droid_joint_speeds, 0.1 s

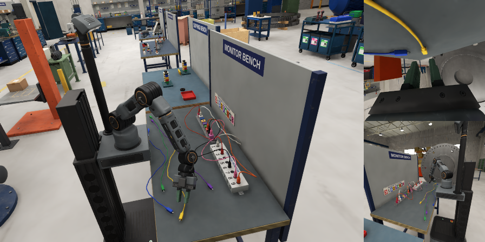R joints 48 46 105 -78 41 -42, 300 -447 64, -31 -62 -73, 88 -47 2, 24. Torso joints 573. Base. Camera 234 -1137 853, 12 86 -49, 98 -18 -8

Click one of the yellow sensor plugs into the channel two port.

[0.02, 0.02, -0.03, 0.00, -0.01, -0.01, 0.75, 0.000, 0.000, 0.000, 0.00]
